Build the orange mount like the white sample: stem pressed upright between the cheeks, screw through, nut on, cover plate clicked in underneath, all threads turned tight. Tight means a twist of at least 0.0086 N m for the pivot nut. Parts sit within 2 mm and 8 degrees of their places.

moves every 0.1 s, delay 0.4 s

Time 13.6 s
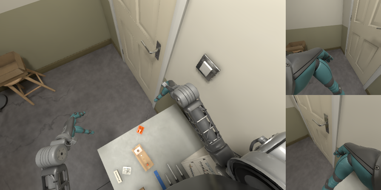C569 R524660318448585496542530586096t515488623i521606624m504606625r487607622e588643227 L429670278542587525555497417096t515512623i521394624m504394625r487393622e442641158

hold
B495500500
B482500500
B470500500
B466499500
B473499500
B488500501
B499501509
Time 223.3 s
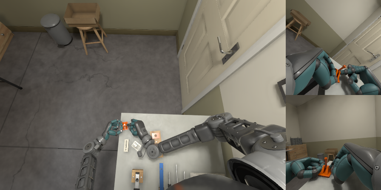C568 R478704287428562530498455589000t521544580i517549625m506544574r490541566e584639273 L468707282596521521522495403000t518462607i520447608m507455563r490457556e443643180

R503498503i500499500
R503497503i500498499
R502497502i500498499
hold
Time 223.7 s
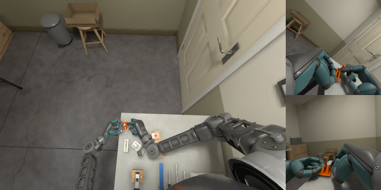C568 R478705287428562530498455589000t521544580i517551626m506544574r490541566e584639273 L469707282596521521522495403000t518462607i520447608m507455563r490457556e443643180

Ri500498499
Ri500497499
hold
R500499500
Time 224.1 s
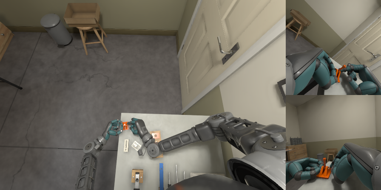C568 R479704288428562530498455589000t521544580i517549624m506544574r490541566e586638274 L469707282596521521522495403000t518462607i520447608m507455563r490457556e443643180

R502498496
R503497493i500501500
R500498492
R496500494i500500501
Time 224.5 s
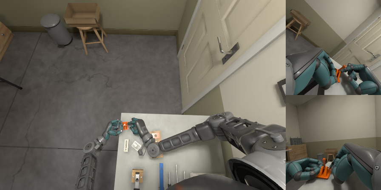C568 R479704288428562530498455589000t521544580i518546624m506544574r490541566e586638274 L469707282596521521522495403000t518462607i520447608m507455563r490457556e443643180

R495502497
R496503500i500499500
R498502502i500500501
R499502503i500499500
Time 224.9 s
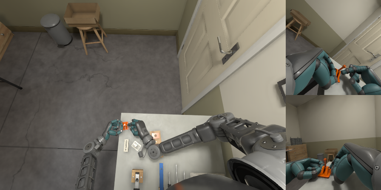C568 R480703286428562530498455589000t521544580i518546623m506544574r490541566e586638273 L469707282596521521522495403000t518462607i520447608m507455563r490457556e443643180

R498503504i500502501
R498503505i499504501
R499504504500500500500
R499505503
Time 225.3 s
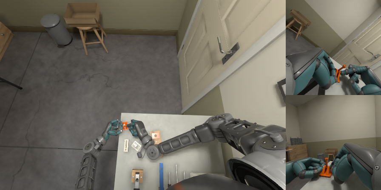C568 R478704286428562530498455589000t521544580i518545624m506544574r490541566e585639273 L468708282596521521522495403000t518462607i520447608m507455563r490457556e443643180

R499506502i499507502
R499504501i499505502
R501501501
R504499501i499505501 Lt501494497i500504498
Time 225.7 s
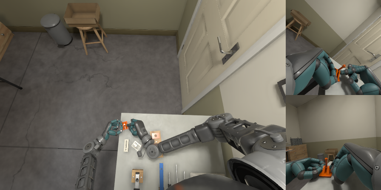C568 R478704287427562530499455589000t521544580i518544623m506544574r490541566e585639273 L468708282596521521523495403000t517462607i520447608m507455563r490457556e443643180

R505495499i499503501
R503492496i499500500
R499494495i500497499e500499502
R496498495
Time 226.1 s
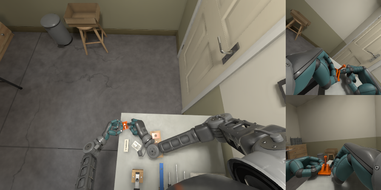C568 R479705287428562530499455589000t521544580i517549625m506544574r490541566e585639273 L468707282596521521522495403000t518463607i520448608m507455563r490457556e443643180

R495501497
R496503499
R498503502i500499500
R498502504
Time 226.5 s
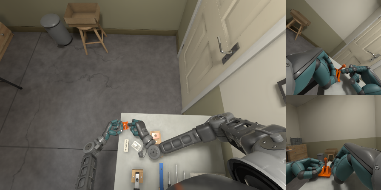C568 R480703286428562530498455589000t521544580i517549625m506544574r490541566e586638273 L469707282596521521522495403000t518462607i519447608m507455563r490457556e443643180

R499503505i500498500
R499503505i500502501
R499504504
R499505502i499503501
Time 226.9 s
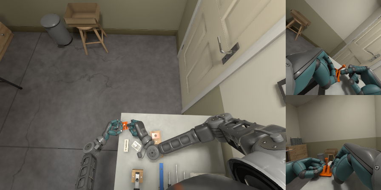C568 R478704286428562530499455589000t521544580i517547624m506544574r490541566e585639273 L468708282596521521523495403000t517462607i519447608m507455563r490457556e443643180

R499505501i499504501
R499503500i499503501
R502501501
R504500502i500502501
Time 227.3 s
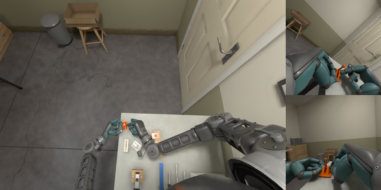C568 R478704287428562530499455589000t521544580i518545623m506544574r490541566e585639273 L468708282596521521523495403000t517462607i519447608m507455563r490457556e443643181

R504496499
R503492496
R499494494i500499500
R496498495
